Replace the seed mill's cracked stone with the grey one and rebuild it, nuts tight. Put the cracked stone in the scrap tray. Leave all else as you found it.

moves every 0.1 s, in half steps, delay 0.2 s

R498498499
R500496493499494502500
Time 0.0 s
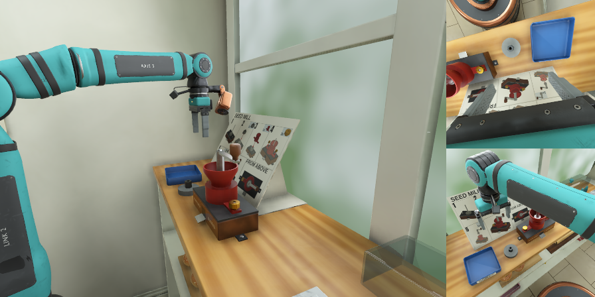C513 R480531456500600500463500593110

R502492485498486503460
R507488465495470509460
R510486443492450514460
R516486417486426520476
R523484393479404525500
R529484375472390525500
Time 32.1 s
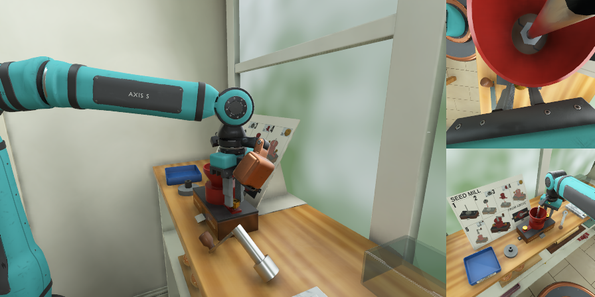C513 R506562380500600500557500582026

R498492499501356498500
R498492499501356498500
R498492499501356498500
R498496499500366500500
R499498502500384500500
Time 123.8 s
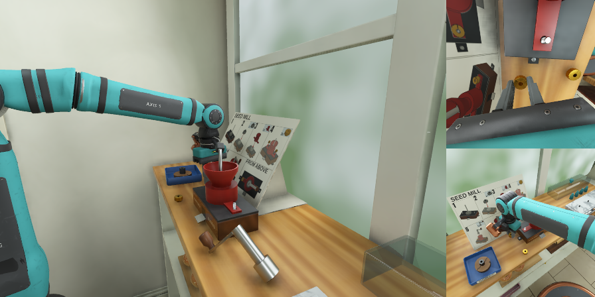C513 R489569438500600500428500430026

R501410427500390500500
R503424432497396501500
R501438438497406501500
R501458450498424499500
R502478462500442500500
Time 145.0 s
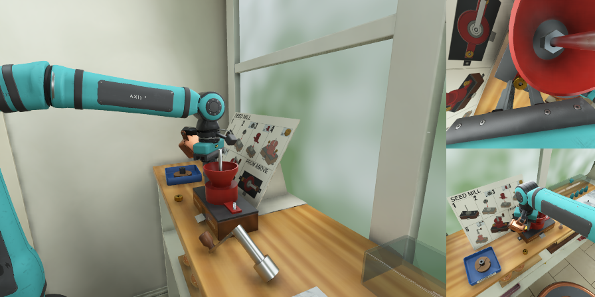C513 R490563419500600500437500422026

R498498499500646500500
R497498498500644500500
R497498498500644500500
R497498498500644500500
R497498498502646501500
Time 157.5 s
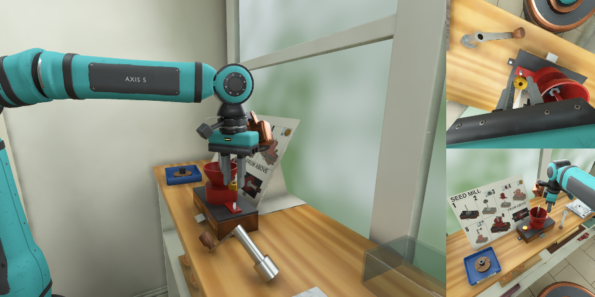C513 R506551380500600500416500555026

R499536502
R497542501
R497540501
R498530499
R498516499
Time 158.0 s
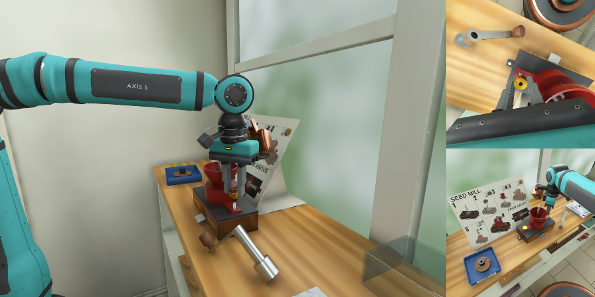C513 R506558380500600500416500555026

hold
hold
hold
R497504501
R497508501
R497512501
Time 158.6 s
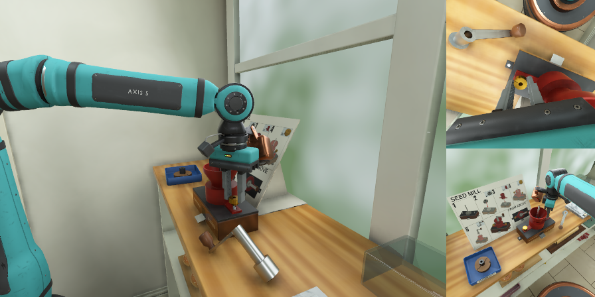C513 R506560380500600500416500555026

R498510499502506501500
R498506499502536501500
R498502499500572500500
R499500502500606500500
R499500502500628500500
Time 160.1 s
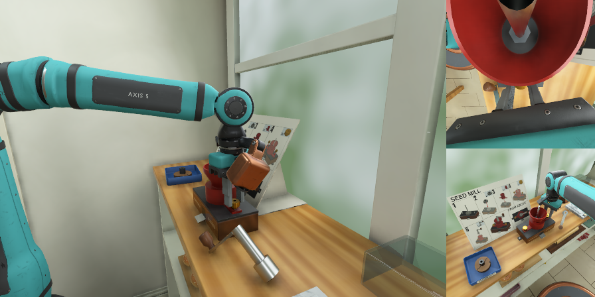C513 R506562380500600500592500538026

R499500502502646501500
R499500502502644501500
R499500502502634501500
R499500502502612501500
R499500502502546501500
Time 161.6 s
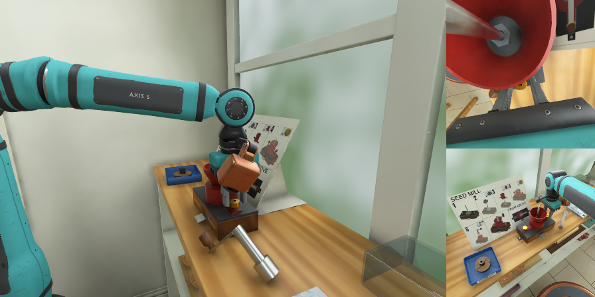C513 R506563380500600501585500553035

R498498499500356500500
R498498499501356498500
R497498501501356498500
R497498501501356498500
R497498501501356498500
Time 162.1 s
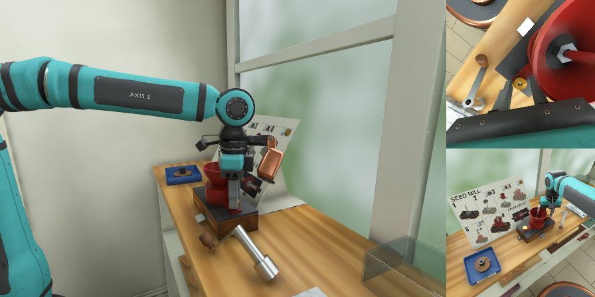C513 R506563380500600500497500600035

R498498499501366498500
R498498499500388500500
R498498499500456500500
R498498499500528500480
R497498501500592500500
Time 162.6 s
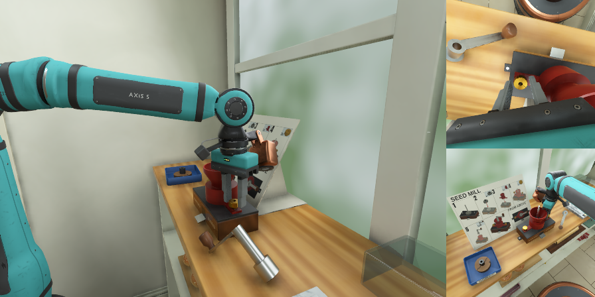C513 R506563380500600500423500564035

R498498499500624500500
R497498501500640500500
R497498501500644500500
R497498501500644500500
R497498501502644501500
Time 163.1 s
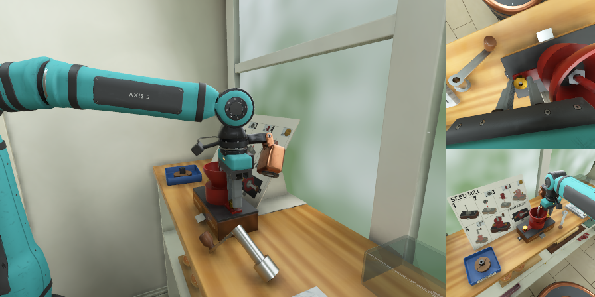C513 R506563380500600500494500600026

R497498501502644501500
R497498501502646501500
R497498501502646501500
R498498503502646501500
R498498503501644503500
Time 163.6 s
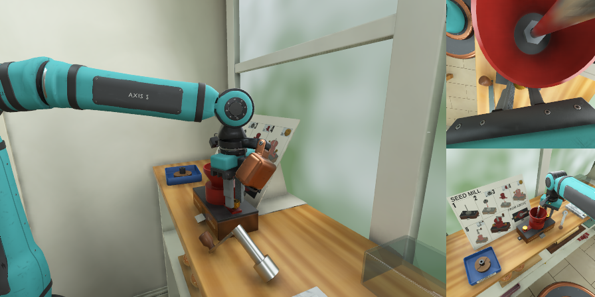C513 R506563380500600500583499556026

R498498503501644503500
R498498503502644501500
R499498502500644500500
R501498503500634500500
R501498503502612501500
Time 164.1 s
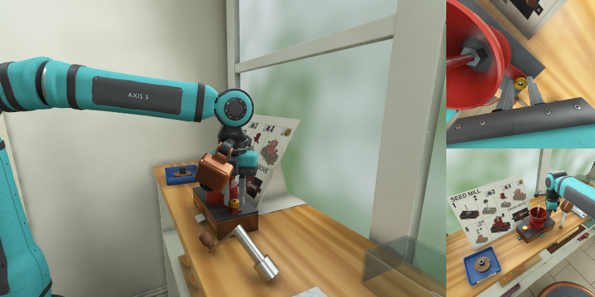C513 R506563380500600500590500457026

R501498503502544501500
R501498503502472501510
R501498503501410498509
R501498503501376498500
R497496501501360498500
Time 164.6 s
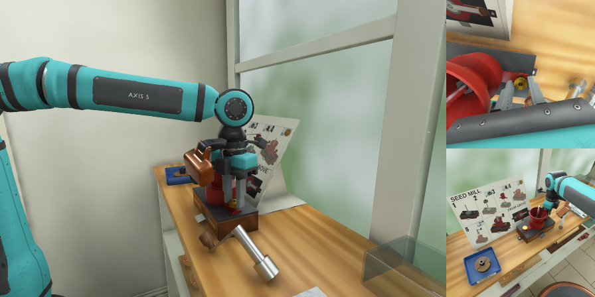C513 R506563380500600500578500438035

R496496500500356500500
R498496499500354500500
R498498499501354498500
R498498499501354498500
R497498501501356498500
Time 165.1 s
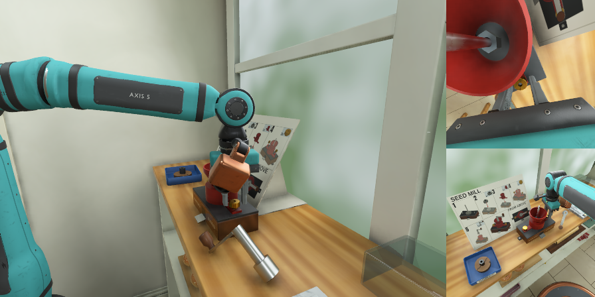C513 R506563380500600501594500534035

R497498501499356497500
R497498501501356498500
R498498499501356498500
R498498499501356498500
R498498499501356498500
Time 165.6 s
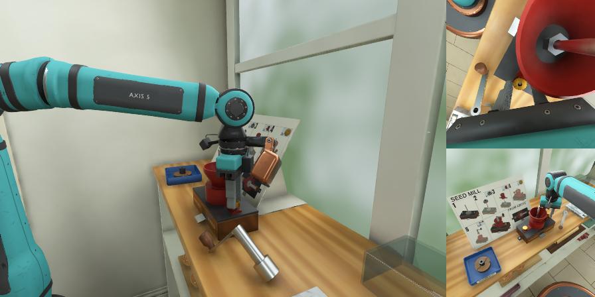C513 R506563380500600501518499598035

R497498501501356498500
R497498501501366498500
R498498499500382500500
R498498499500420500500
R498498499500456500500
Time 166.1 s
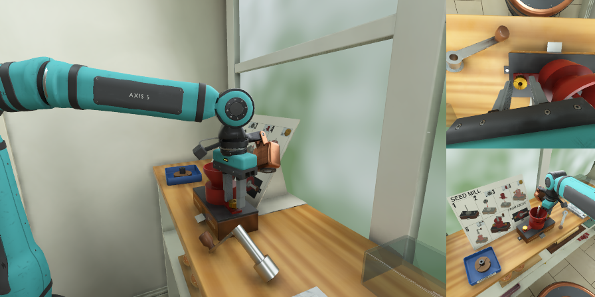C513 R506563380500600501428499569035

hold
hold
hold
hold
R497498501500538500480
R497498501500574500500
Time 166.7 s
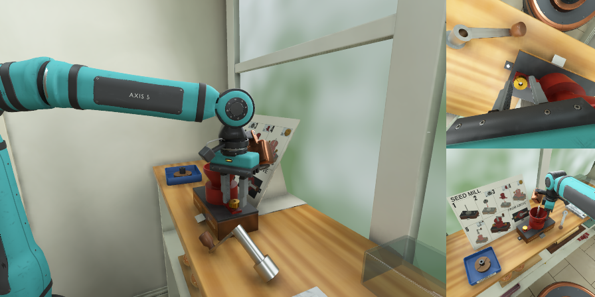C513 R506563380500600501416499554035

R498498499500610500500
R498498499500630500500
R498498499500640500500
R497498501500644500500
R497498501499644502500
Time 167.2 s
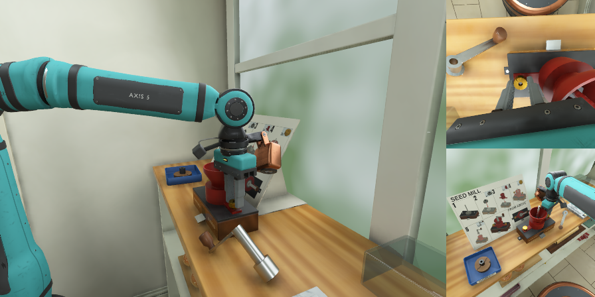C513 R506563380500600501463499593027

R497498501499644502500
R497498501499644502500
R497498501500646500500
R497498501500646500500
R499498502501646503500
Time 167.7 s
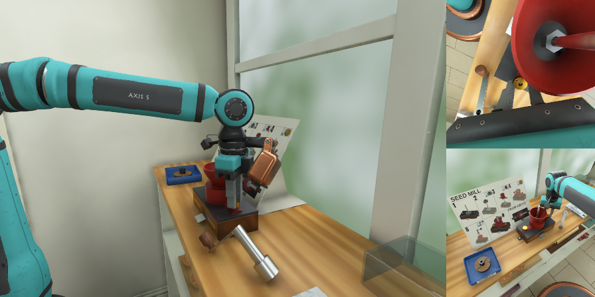C513 R506563380500600500561499579027

R499498502501644503500
R499498502501644503500
R499498502499644502500
R499498502502644501500
R499498502502634501500
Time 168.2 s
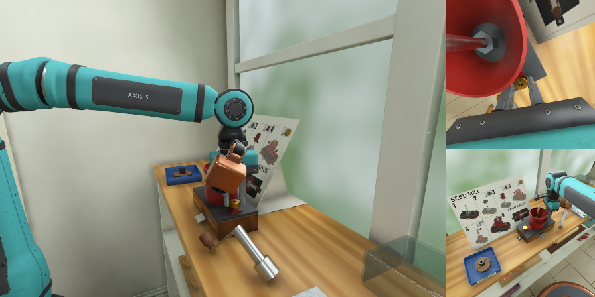C513 R506563380500600500599500486027

R501498503502612501500
R501498503502544501500
R501498503502472501510
R501498503502410501508
R499498502501376498500
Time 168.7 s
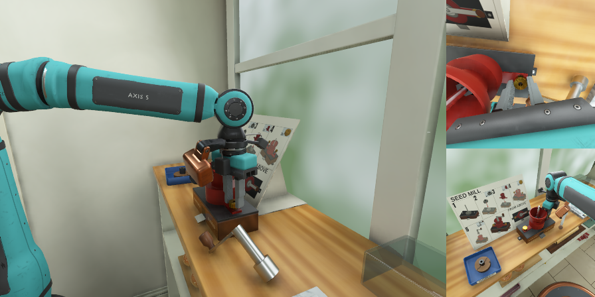C513 R506563380500600500565500424031

R496496500501360498500
R496496500501356498500
R498498499500356500500
R498498499501356498500
R498498499501356498500
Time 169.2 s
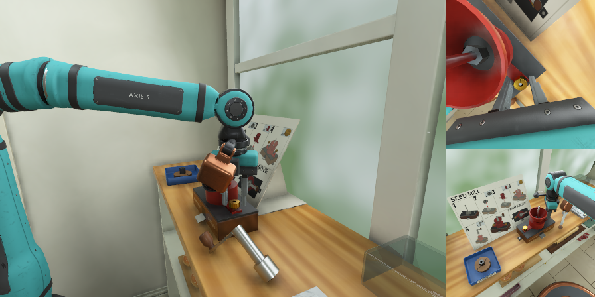C513 R506563380500600501600500503035

R497498501499354497500
R497498501499354497500
R497498501499354497500
R498498499501356498500
R498498499500356500500
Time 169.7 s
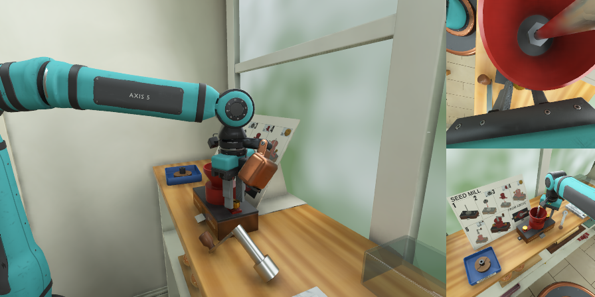C513 R506563380500600500548500588035

R498498499500356500500
R497496501500356500500
R497496501501366498500
R497498501501388498500
R498498499501456498500
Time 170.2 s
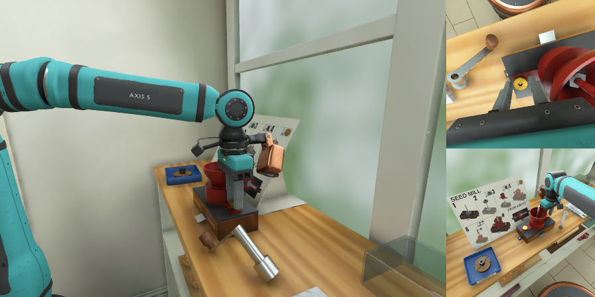C513 R506563380500600500448500586035

R498498499500530500480
R498498499500592500500
R498498499502624501500
R497498501502638501500
R497498501500644500500
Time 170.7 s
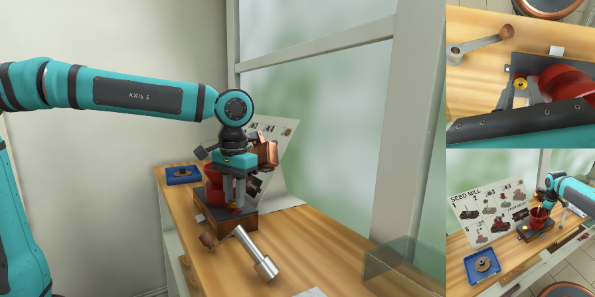C513 R506563380500600500446500584027

R497498501499644502500
R497498501499644502500
R497498501502644501500
R497498501500646500500
R499498502500646500500
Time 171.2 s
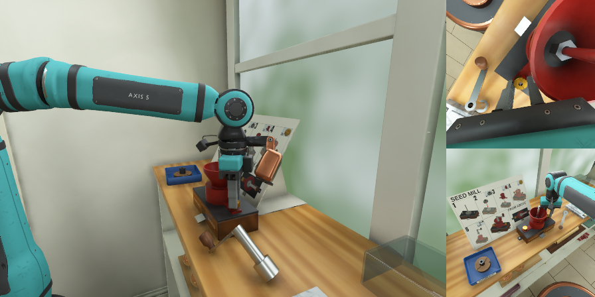C513 R506563380500600500544500590027

R499498502502640501500
R499498502502614501500
R499498502502584501500
R499498502502560501500
R499498502500550500500
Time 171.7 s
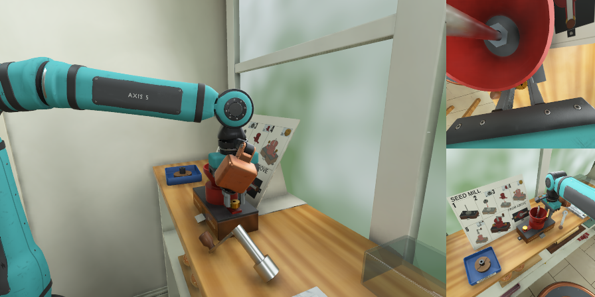C513 R506563380500600500599499516027

R499498502500548500500
R499498502502552501500
R499498502502576501500
R499498502502604501500
R499498502502618501500
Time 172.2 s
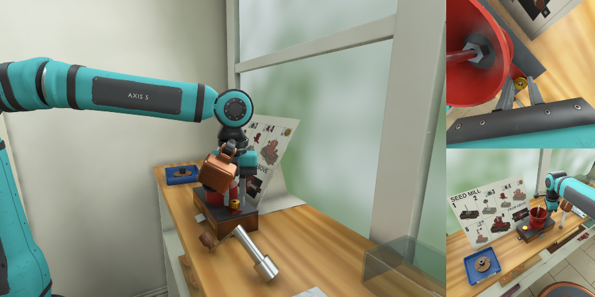C513 R506563380501600500597500477027

R499498502502612501500
R501498503502552501500
R501498503502478501510
R501498503502414501508
R499498502502378501500
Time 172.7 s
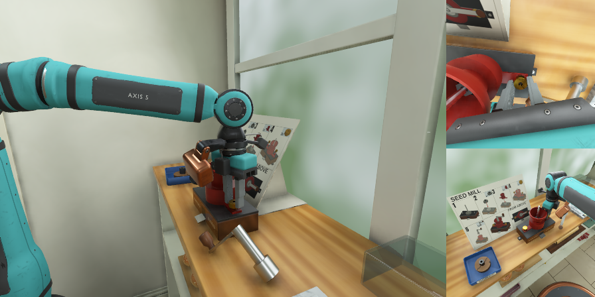C513 R506563380500600500564500423027

R498498499501362498500
R497498498501356498500
R498498499501354498500
R497498501498354499500
R497498501499356497500
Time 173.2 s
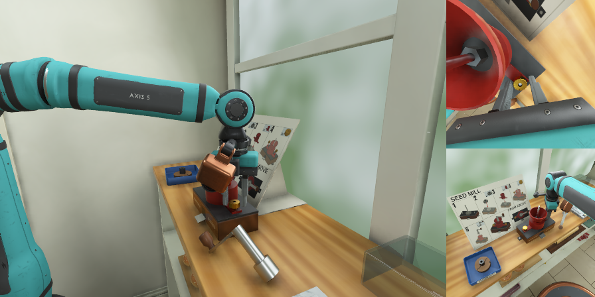C513 R506563380500600501600500501035

R497496501499356497500
R497496501501356498500
R498498499500354500500
R498498499500354500500
R498498499501356498500
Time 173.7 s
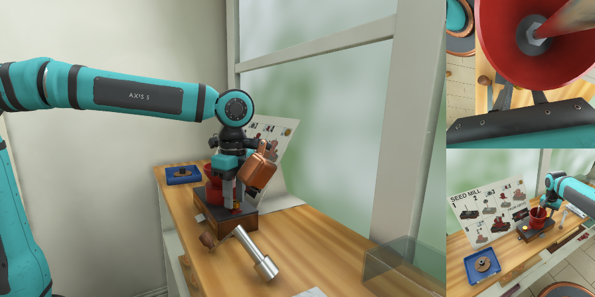C513 R506563380500600500550500587035

R497498501501356498500
R497498501501356498500
R497498501501364498500
R498498499500380500500
R498498499500416500500
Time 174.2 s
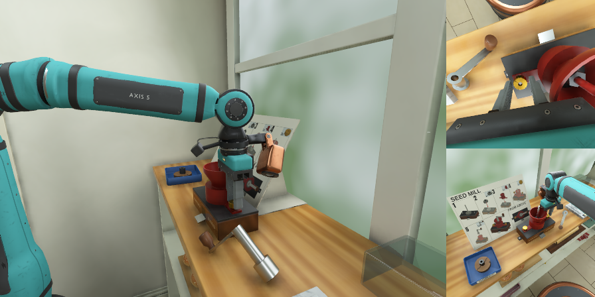C513 R506563380500600500450500587035

R498498499500454500500
hold
hold
hold
hold
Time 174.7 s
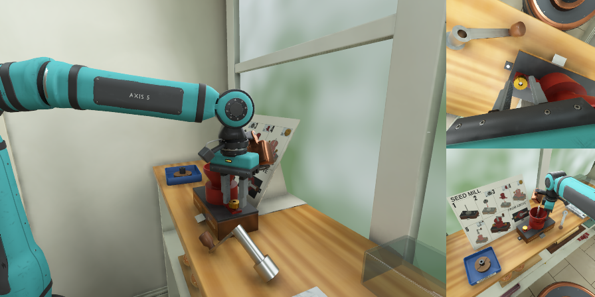C513 R506563380500600500416500555035

R497498501500536500480
R497498501500574500500
R498498499500610500500
R498498499500630500500
R498498499500640500500
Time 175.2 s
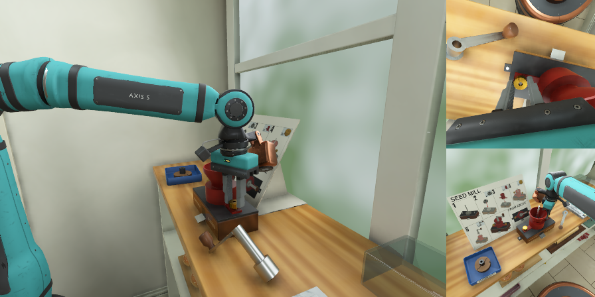C513 R506563380500600500438500579027

R497498501500644500500
R497498501500644500500
R497498501500644500500
R497498501502644501500
R497498501502646501500
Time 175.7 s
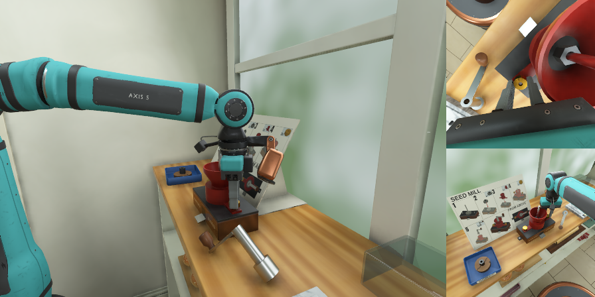C513 R506563380500600500535500594027

R499498502502646501500
R499498502502646501500
R499498502502644501500
R499498502502644501500
R499498502499644502500
